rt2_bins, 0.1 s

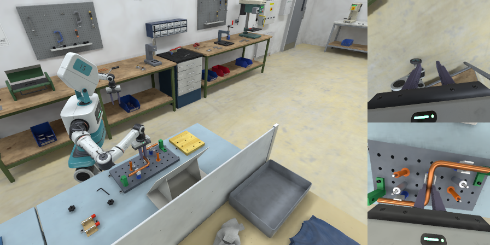R 439 -260 90, 0 0 -100, -87 -50 0, 17. L 202 470 183, 0 0 -100, 98 17 0, 50. Base. Camera 541 -1418 1147, 14 82 -56, 98 -18 -2

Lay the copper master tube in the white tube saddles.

0 128 128 128 128 128 128 190 128 128 128 128 128 128 155 128 128 128
